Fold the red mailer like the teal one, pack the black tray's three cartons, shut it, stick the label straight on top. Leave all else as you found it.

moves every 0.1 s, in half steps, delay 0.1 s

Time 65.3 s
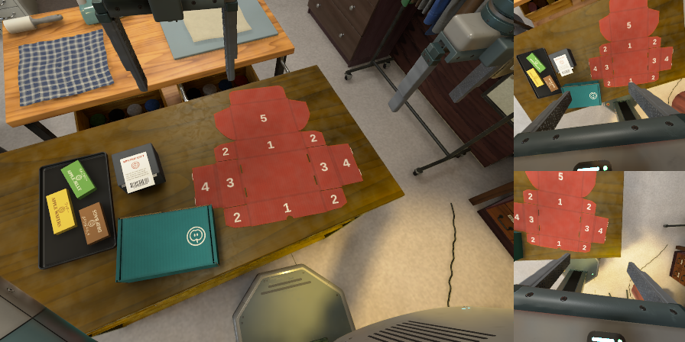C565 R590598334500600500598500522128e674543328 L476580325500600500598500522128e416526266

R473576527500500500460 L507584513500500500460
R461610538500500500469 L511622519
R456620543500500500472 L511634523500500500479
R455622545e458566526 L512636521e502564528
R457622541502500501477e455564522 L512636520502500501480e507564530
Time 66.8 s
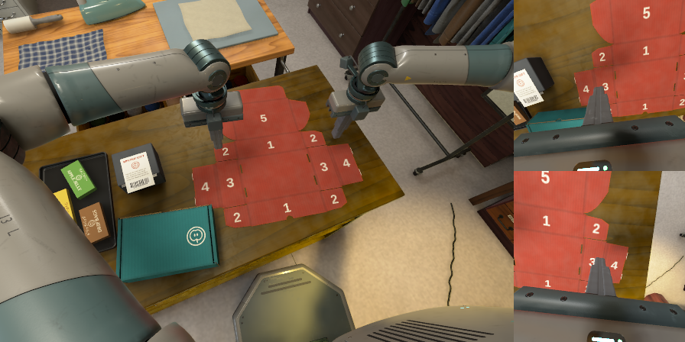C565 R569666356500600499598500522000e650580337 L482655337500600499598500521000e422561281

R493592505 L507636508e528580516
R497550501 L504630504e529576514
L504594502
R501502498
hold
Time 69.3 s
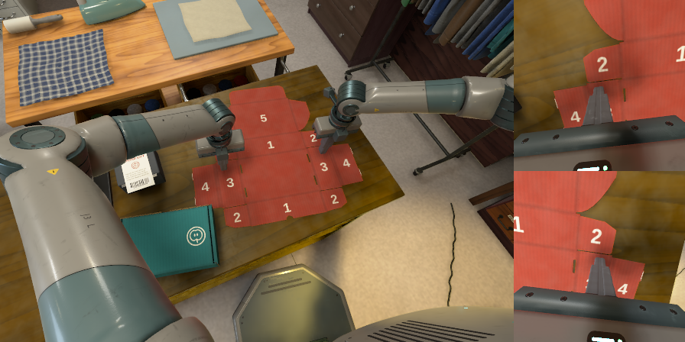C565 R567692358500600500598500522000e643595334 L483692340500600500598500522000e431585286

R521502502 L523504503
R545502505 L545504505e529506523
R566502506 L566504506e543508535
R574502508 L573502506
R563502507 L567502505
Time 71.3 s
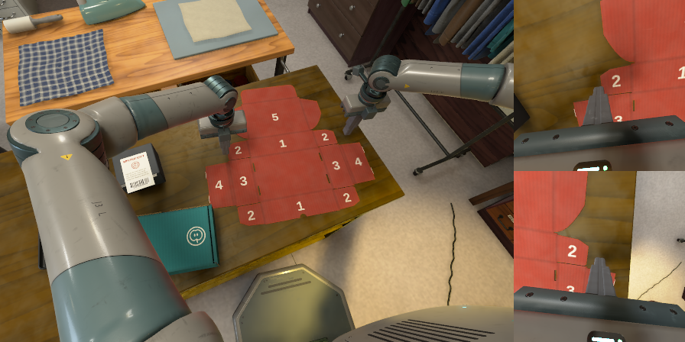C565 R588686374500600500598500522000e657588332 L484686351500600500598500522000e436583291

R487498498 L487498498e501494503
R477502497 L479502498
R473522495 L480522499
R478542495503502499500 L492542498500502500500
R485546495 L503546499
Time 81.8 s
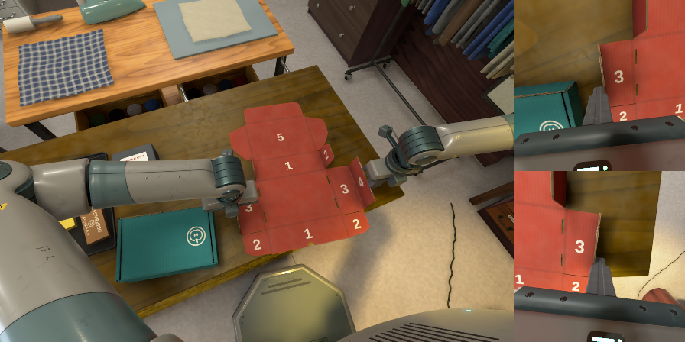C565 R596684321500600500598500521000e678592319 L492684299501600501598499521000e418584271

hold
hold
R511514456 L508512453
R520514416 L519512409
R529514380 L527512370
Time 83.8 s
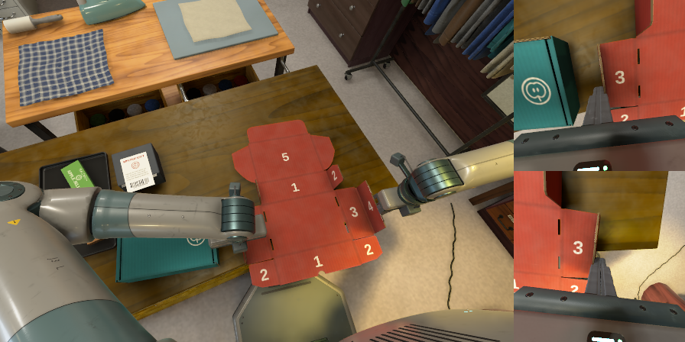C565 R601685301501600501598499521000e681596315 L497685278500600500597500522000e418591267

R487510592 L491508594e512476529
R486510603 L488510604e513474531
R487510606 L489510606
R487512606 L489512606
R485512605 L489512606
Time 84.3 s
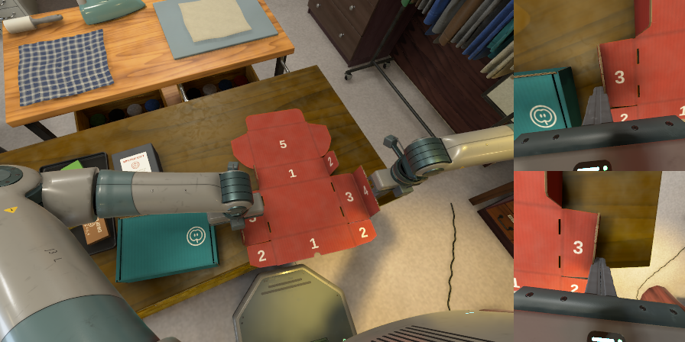C565 R599685318501600500598499521000e679592318 L495685294500600499598501522000e420586273

R485512605 L489512606
R487512606 L489514606e524494532
R486514603 L490514605e526494533
R489514589 L490514591e523494530
R494514569 L490514569
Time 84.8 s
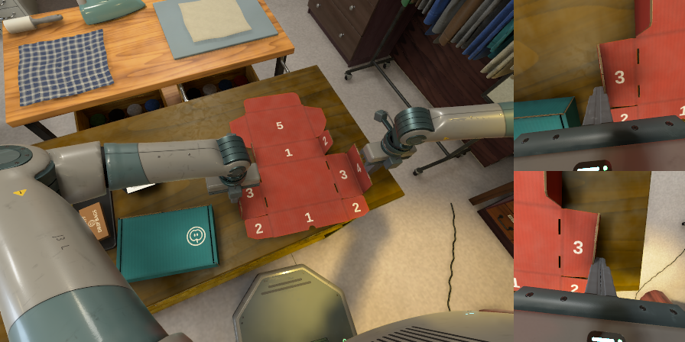C565 R597685335501600500598499521000e675590322 L493685312500600499598501522000e424584279

R514516547 L476516539
R537518532 L456518516
R565516526 L429516498
R584508524 L411510489
R584490524502500501500 L412494487502500501500
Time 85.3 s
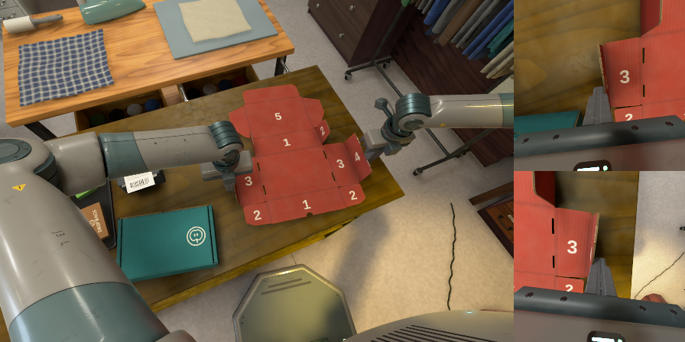C565 R601686345500600500598500521000e676588322 L488686319500600500598500522000e423582278

R572468518 L426470487
R542434505e538452483 L459432488503502499500e464452469
R511414492 L492412489e479446487
R485426463 L528426471
R472458432 L554458451
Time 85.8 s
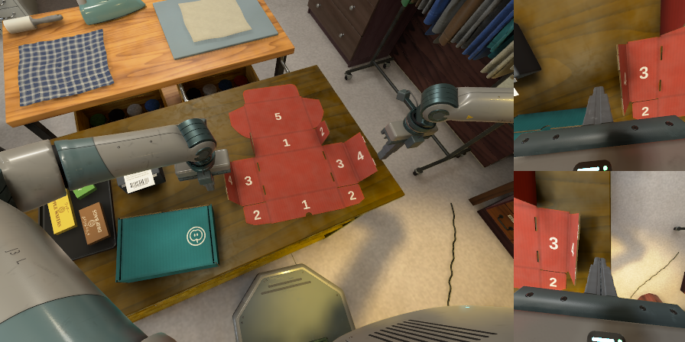C565 R612677348499600501598501521000e687580316 L476677317501600501598499521000e414574269

R465486409 L570486432
R463498396 L577498422
R462512398 L579512423
R461528404 L574528432e532540530
R463556430 L562556453e537552530
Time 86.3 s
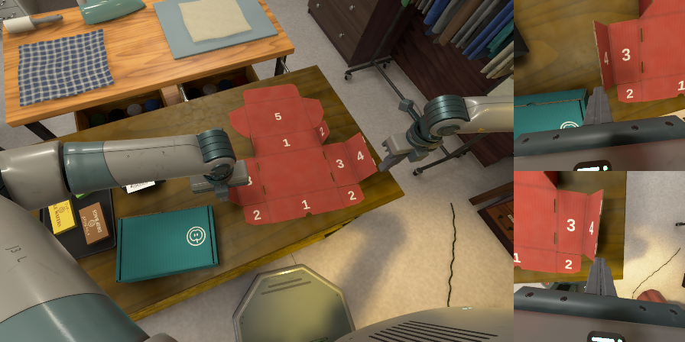C565 R606674332499600501598500521000e686582316 L488674306501600502598499521000e416577271

R470574458 L544576475e538556526
R479564480 L527566491
hold
R496514496
hold
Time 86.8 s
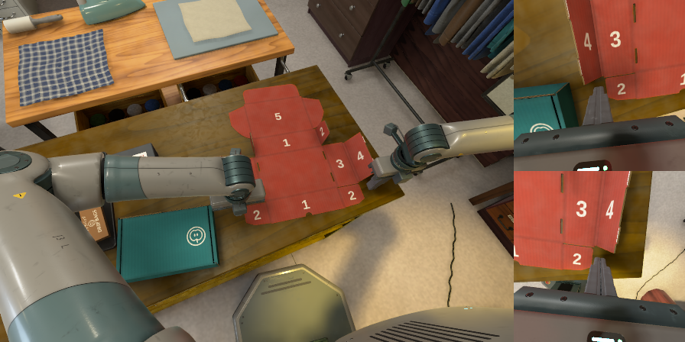C565 R600686323500600501598500521000e681591317 L497686300500600501598499521000e422586275

hold
hold
hold
hold
R498500499 L498500499
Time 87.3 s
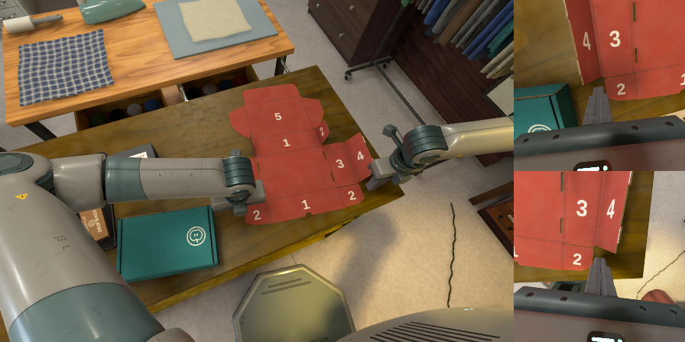C565 R600686323499600501598500521000e681591317 L497686300501600501598499521000e422586275

hold
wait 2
R498524499498498499500 L504524493499498502500
R496544498498496499500 L506546487499496502500
R495548497 L508550488
R493536496 L507536495
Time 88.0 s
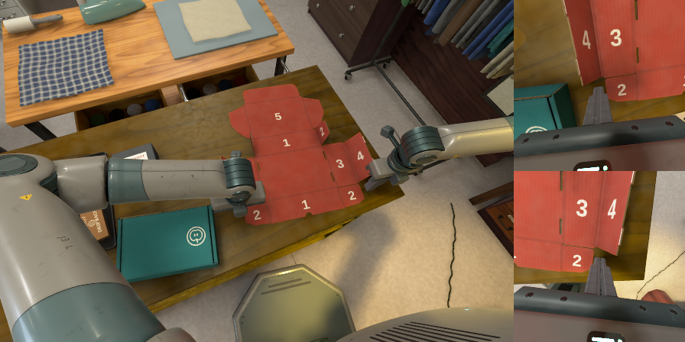C565 R600690323500600500597500522000e679593318 L497690299500600501597500522000e423590275

R489518495 L512518499
R486506493 L517506502500500500500
R486502493 L517504502
R489500495 L515500501
R488484496 L515486501
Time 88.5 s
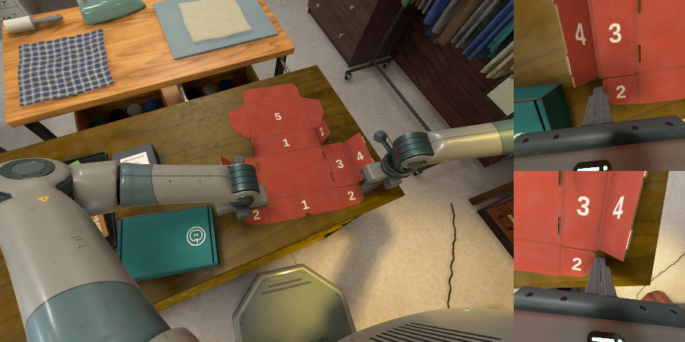C565 R598693323501600500597499523000e677595318 L498693299499600500597501523000e425591277

R485468495 L519468503
R479448494 L523448503e500474513
R471436490 L530438504e505468521
R465440489 L533442505
R468452488 L533454505
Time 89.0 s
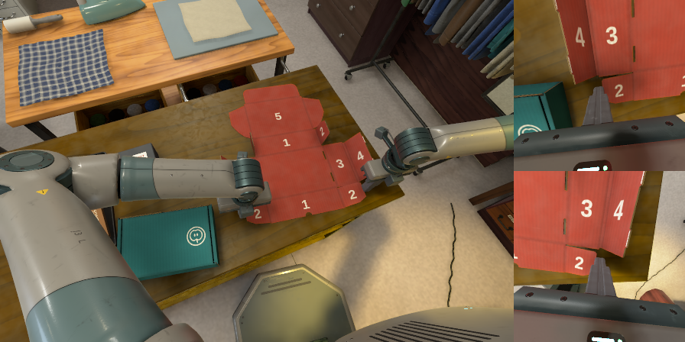C565 R597686322501600501597498522000e676592320 L501686300498600500597502523000e426587279

R487478494498498508500 L513478502503500490500
R512506499495498513500 L488504496503498486500
R528534503 L472532493503498486500
R531550505 L469550491
R519550503500500504500e512512486 L481552493502500496500
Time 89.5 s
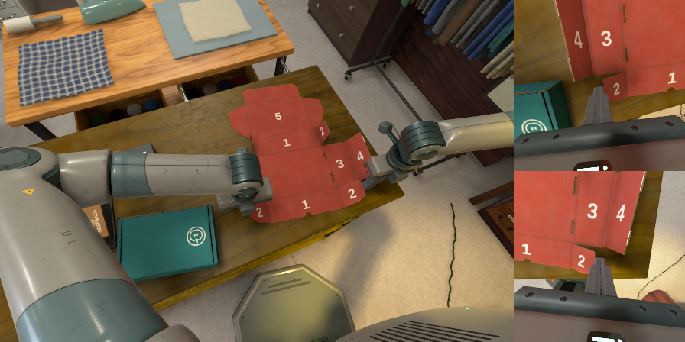C565 R596684322497600499597503523000e679591318 L501684300503600501597497523000e423586276

R503544499 L496544498
R493528496 L509526500
R488508496 L513508502
R487482495500500504500 L513482500502500496500
R481460493498500508500 L517462502503500490500e491478500
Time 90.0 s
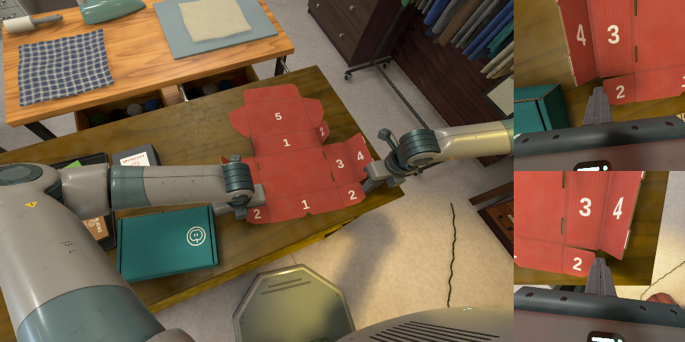C565 R598691323495600499597505523000e680593317 L499691300504600501597495523000e422591274

R475446492496498516500 L525446504504500484500
R467442490496498521500 L533442505506500479500
R457444487495498524500 L543442508505500476500
R452448485495500524500 L549448509505500476500
R445458484495500522500 L553458511506500479500
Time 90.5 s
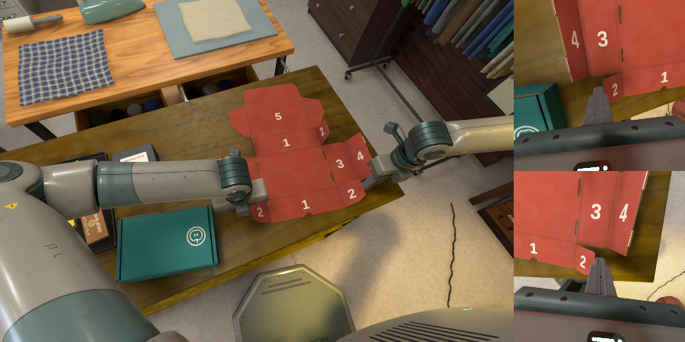C565 R593682321484599496596516523000e684589316 L505682301516599504596484523000e419586271

R443472485495500518500 L556472513505500482500
R438492485 L561492513
R435510483 L567510514
R431520481 L569522514e552530548
R433526482 L569526514e556532548
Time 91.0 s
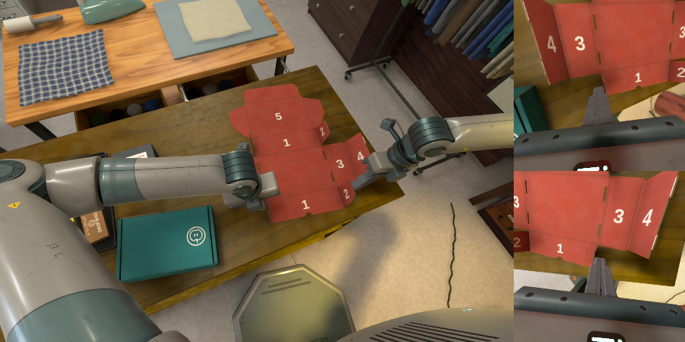C565 R582678319475597494594525523000e680591317 L515678303525597506594475522000e422588274

R437532484 L563532512e554534543
R443540485 L557540511e552538535
R454546486 L546546507e545540522
R465548489 L536548505e536538513
R478540491 L523540503e524530505
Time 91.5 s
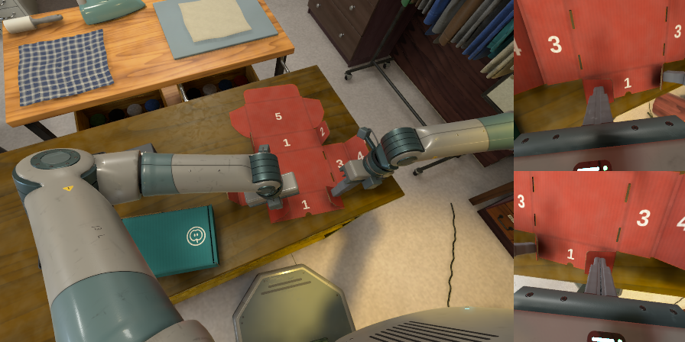C565 R570685316475597494594525522000e669599322 L528685306525597505594475522000e432595282

R487530494 L513530500e516520504
L504516500
R497500496 L501502498
R501464498 L499464497
R503424499502500501508 L496424498
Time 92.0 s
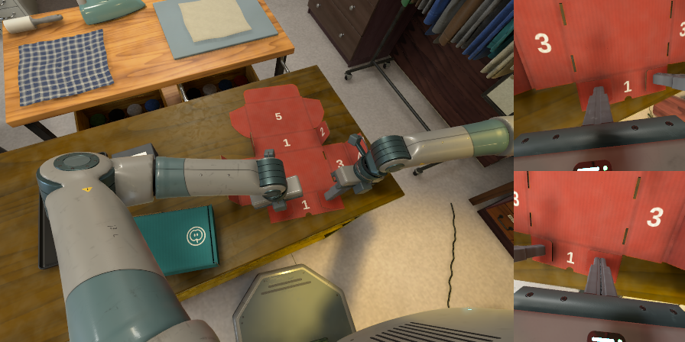C565 R567691315475597494594525522000e665603321 L530691307525597506594475522000e436599283

R512386499511502492500e504440529 L490390506495500502500e481426520
R528376494520502483529e492434534 L481380515487502503500e483408529
R561402490528504476500e501444525 L471396539480502504500
R587440492529504474500 L460420567478504504500
R577472494521504481500 L454454591478504504500
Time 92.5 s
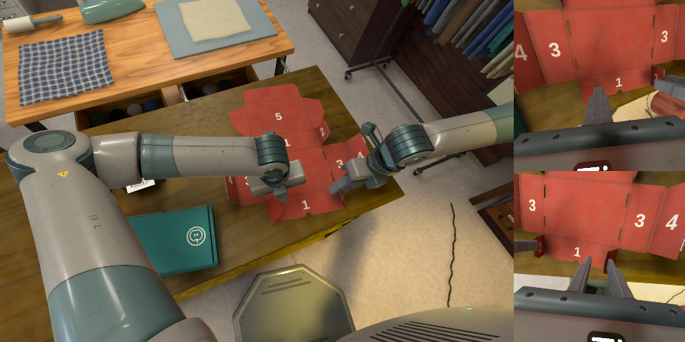C565 R572671315483598505596515523035e667592326 L527671310523597499595477523000e433583288

R548488497 L453478606478504504510
R519496498504500496500 L452498613478504504500
L451504616478504504516
L449508615478504504500
L450508613479502505509
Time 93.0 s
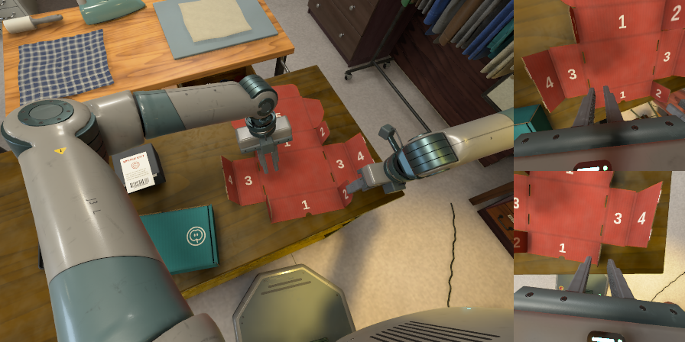C565 R580669315490599512597507523035e669591325 L519668330520597484596484523019e438579293

R500498496 L451508612479502505500
L452508608482502504508e601510557
L457508595484504505500
L461506581487502504500
L468504569488502505500
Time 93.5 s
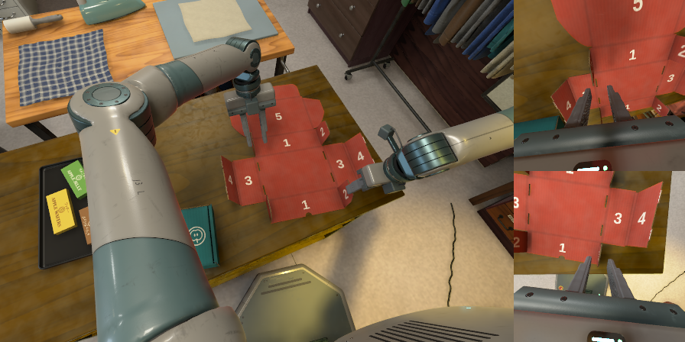C565 R580669314490599512597507523035e669591325 L508670355518593468597490523036e459581305

L471504557491502504500
L482502536494502504500
hold
L495500502
hold
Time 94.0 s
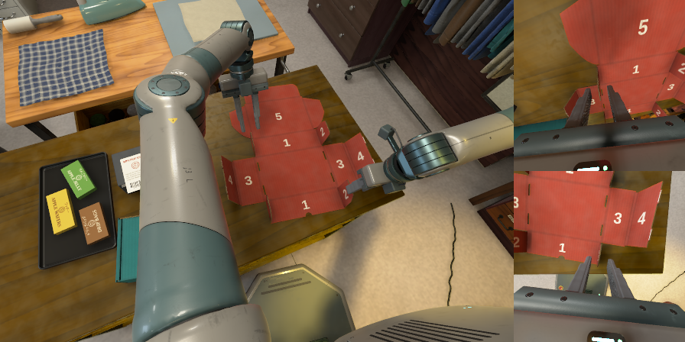C565 R581669314490599512597507523035e669591325 L504670364516591462597492523036e472583310

hold
hold
hold
hold
L498496495
hold
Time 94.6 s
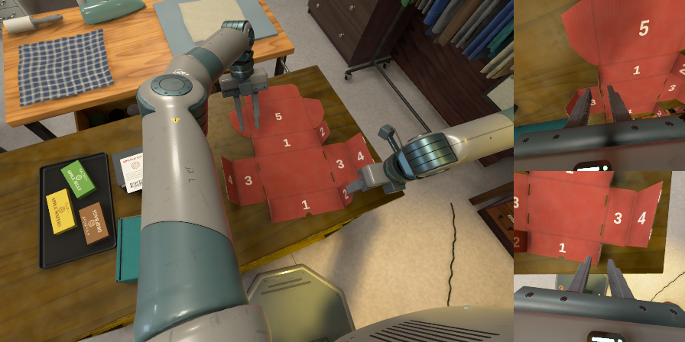C565 R581669314490599512597507523035e669591325 L504670364515591463597493523036e472583310

hold
L498498495
hold
hold
R498520499511502501500 L505522485
R496540503521502504496 L510548476500500500496
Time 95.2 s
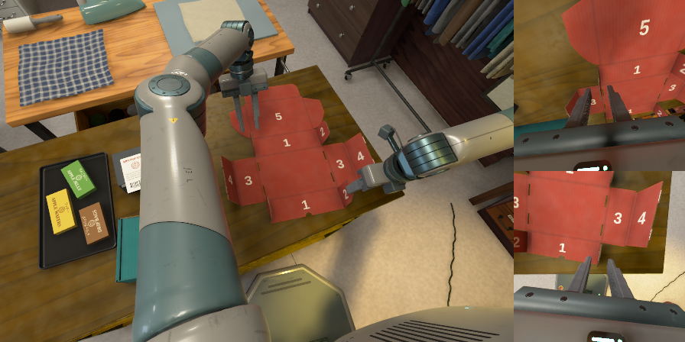C565 R580669315490599513597507523035e669592325 L504671364515592463597493523036e472583310

R494558504530504506500 L514570467
R493560505534504508500 L517574466
R494550504536504509500 L514562471502502501500
R495536502534504508500 L511546479
R496520500524502505500 L505526485
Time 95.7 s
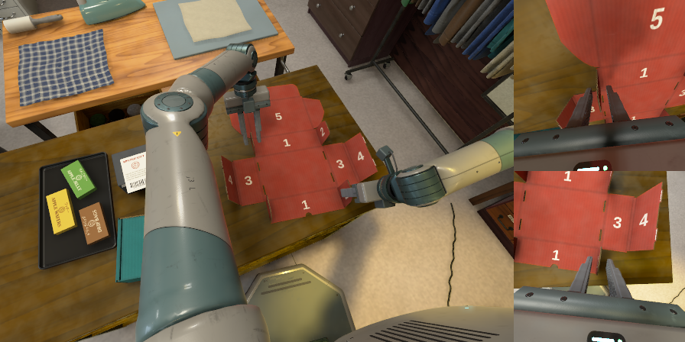C565 R580680316486593534597507522031e668604319 L507684358515592463597493522032e472591307

hold
R498502499506500501500
R498500499502500501490 L499498497500500500490
hold
R501498498
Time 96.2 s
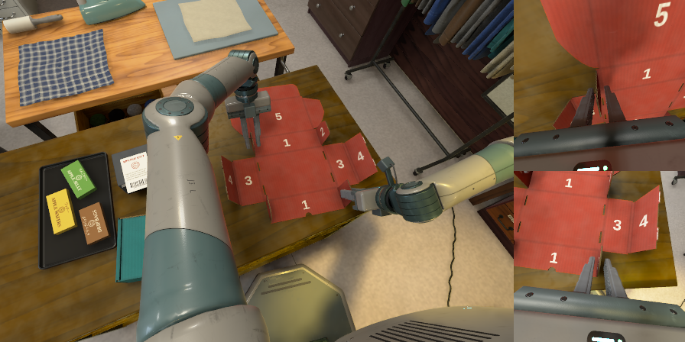C565 R579682316485591540597507522021e668607318 L507686358515592463597494522022e472592307

hold
R499498497500500500478 L499498497500500500478
R499498497 Le512496504
R499498497
hold
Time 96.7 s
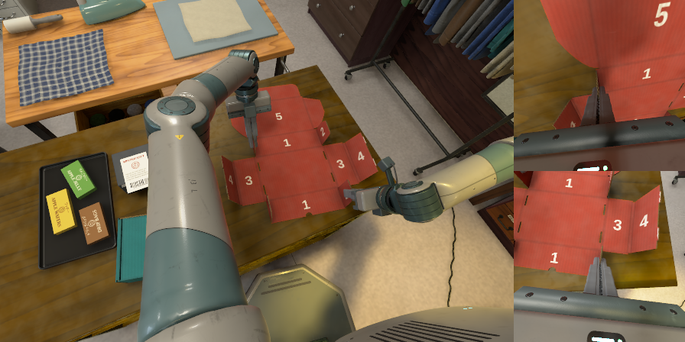C565 R579682316485591540597507522002e668607318 L507686358514592463597494522002e472592307

R498498499498500499500 L497498496
R498494504486500493500 L498496495508500502500
R496490509472500488500 L499494493516500504500
R495488515461500485500 L498490490525500504500
R494488517454500484500 L499490488527500505500
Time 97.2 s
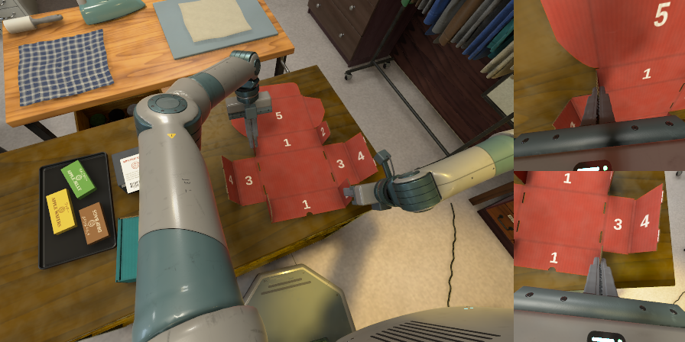C565 R579681317488594531597505522002e667605320 L507685357513594467597494522002e469590307

R493488519453500483500 L499490488527500505500
R492490521453500483500 L501490489527500505500
R492490521453500483500 L501490489527502505500
R492492521454500484500 L501492489527502505500
R492494521454500486500 L504492488526502506500e464478487
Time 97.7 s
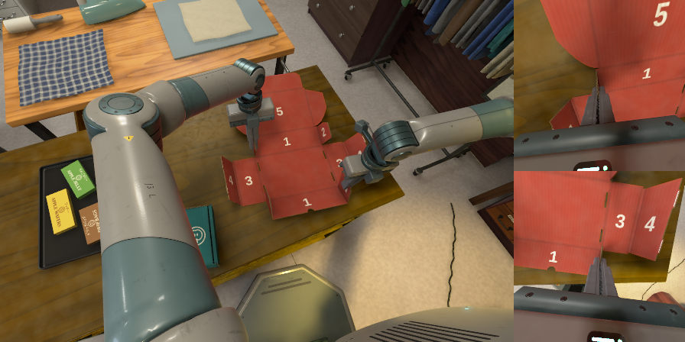C565 R578679322501600495597500523002e660593329 L507684355509599488598494521002e452585301

R492496521453502487500 L504492488526502506500e465478485
R494500521453502487500 L504492488526502506500e469480487
R493502523454502488500 L503492486527502505500e468486484
R494504521454502488500 L503492486527502505500
R494506521456502489500 L503492486529502505500
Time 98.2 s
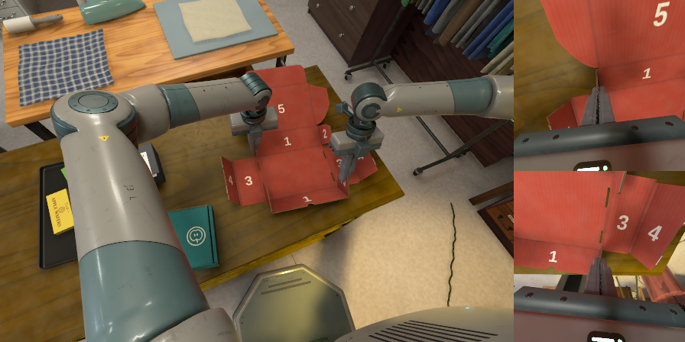C565 R576678326508593465597500523002e652592333 L508683354505600505598494520002e447581299

R494508521456502489500 L505494487529502505500
R494510521456502489500 L505496487526502506500
R496512521456500489500 L505496487526502506500
R495514518459500488500 L505496487526502506500
R496512512471500492500 L505496487525502504500
